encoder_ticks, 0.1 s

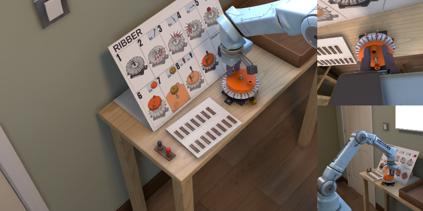R joints -5 40 -7 88 -10 61 -23, 629 4 837, 0 0 -100, 3 -100 0, 25. Torso joints 397. Camera 4 796 1887, 51 -40 -77, -69 -72 -8
1992,2502,1965,3049,1929,2747,1790,25,397

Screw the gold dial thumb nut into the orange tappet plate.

1988,2487,1963,3052,1925,2754,1792,33,397
